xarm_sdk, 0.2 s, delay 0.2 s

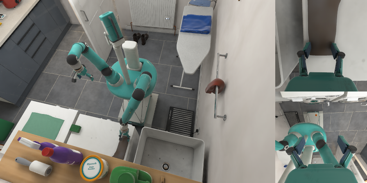R 303 -206 1332, 0 0 -100, 0 -100 0, 96. L 605 110 870, 44 -1 -90, -2 -100 1, 63. Camera 808 461 2321, -42 -22 -88, -25 96 -11
right.set_servo_cartesian([302.7, -206.1, 1331.8, -180.0, 0.0, 0.1])
right.set_gripper_position(850)
left.set_servo_cartesian([605.0, 110.3, 869.7, 179.6, -25.9, -0.9])
left.set_gripper_position(555)

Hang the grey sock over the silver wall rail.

right.set_servo_cartesian([303.1, -206.0, 1331.8, -180.0, 0.0, 0.1])
left.set_servo_cartesian([605.5, 110.6, 868.3, 179.6, -25.9, -0.9])
left.set_gripper_position(443)
